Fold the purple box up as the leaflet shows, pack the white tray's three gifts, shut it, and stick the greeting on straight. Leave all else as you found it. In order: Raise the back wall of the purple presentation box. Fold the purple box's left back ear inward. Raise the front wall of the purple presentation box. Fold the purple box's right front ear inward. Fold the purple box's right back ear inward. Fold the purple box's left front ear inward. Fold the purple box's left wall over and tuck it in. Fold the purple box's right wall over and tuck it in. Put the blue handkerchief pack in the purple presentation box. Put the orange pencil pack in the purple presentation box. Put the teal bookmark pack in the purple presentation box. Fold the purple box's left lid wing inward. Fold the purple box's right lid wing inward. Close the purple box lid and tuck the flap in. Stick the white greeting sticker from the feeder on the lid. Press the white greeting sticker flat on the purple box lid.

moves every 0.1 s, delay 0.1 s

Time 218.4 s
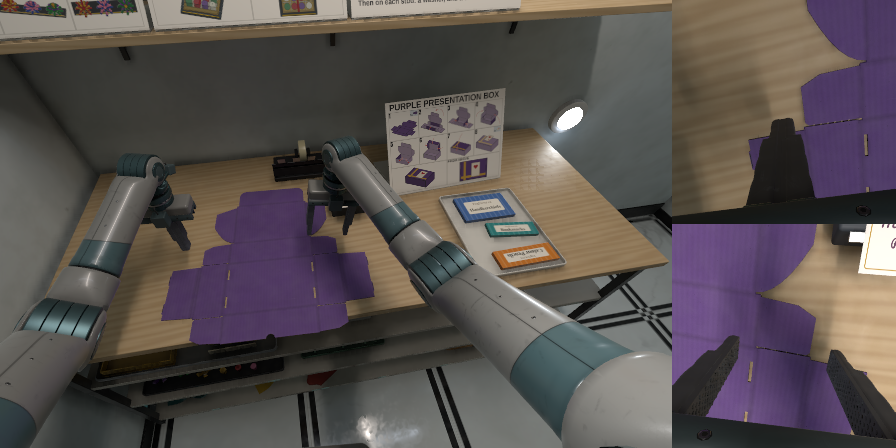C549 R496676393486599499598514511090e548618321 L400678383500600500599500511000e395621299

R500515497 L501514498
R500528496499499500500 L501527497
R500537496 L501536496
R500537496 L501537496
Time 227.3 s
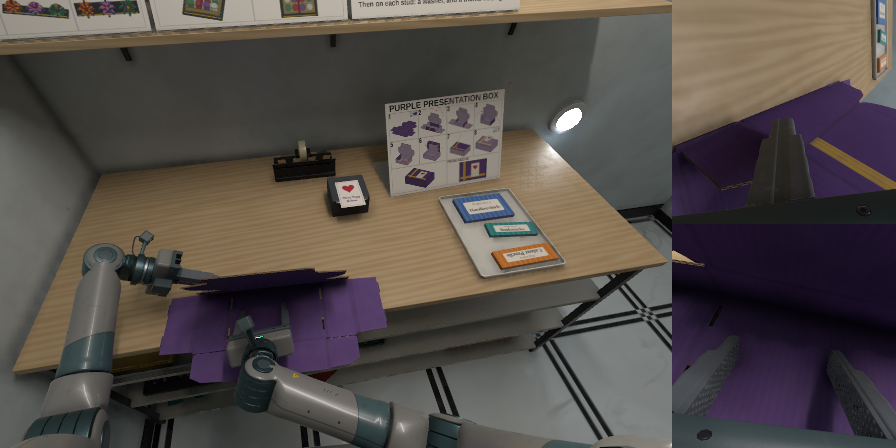C549 R456691343483559579598500521090e548655264 L434682355581556514556417509000e401647262

hold
L503503495
L502498502499501498500
L500493511499501497500
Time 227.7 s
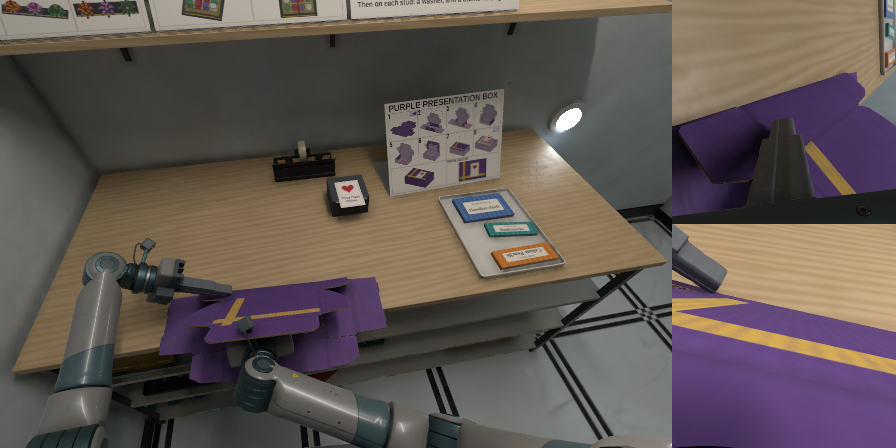C549 R456691343483559579598500521090e548655264 L435683352581557515557418509000e401647260

L498489519499501495500
L496488524498501495500
L494493525495501496500
L494497525491500498500
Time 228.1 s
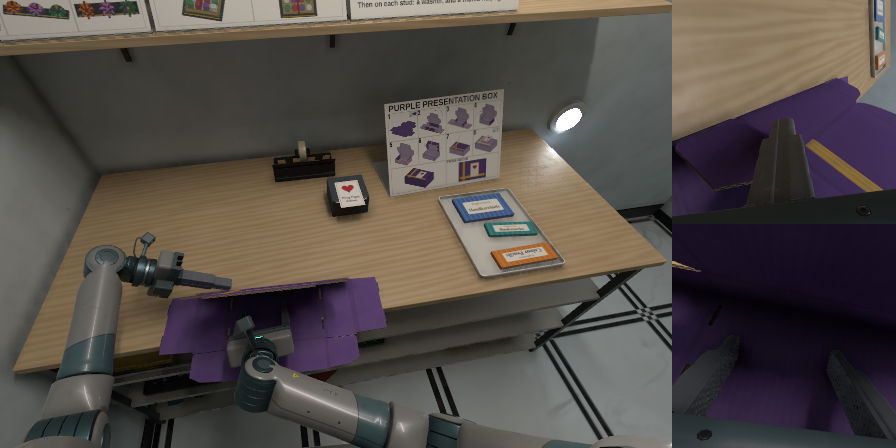C549 R456691343483559579598500521090e548655264 L434680357583554513553416509000e400645267

L494501524489500498500
L494504523487500499500
L491509523486500501500
L487512521487500505500
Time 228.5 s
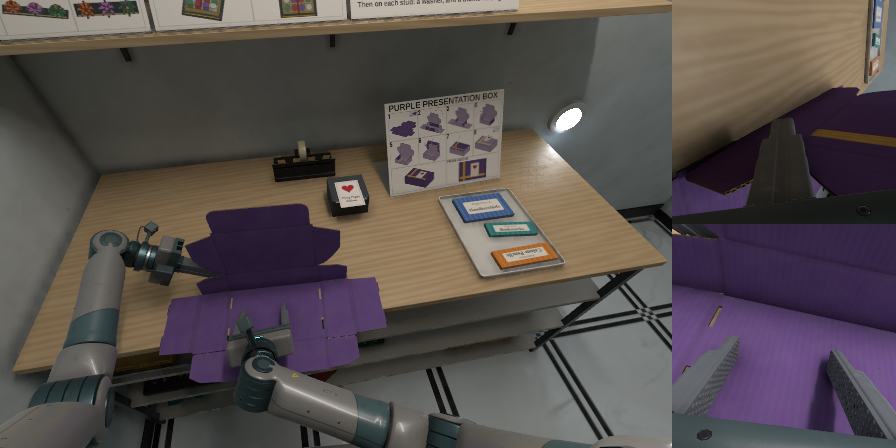C549 R456691343483559579598500521090e548655264 L432680365585552507551416517000e399639279

L481512515493501511500
L476509509500501517500
L472507504506502521500
L471506501509502523500
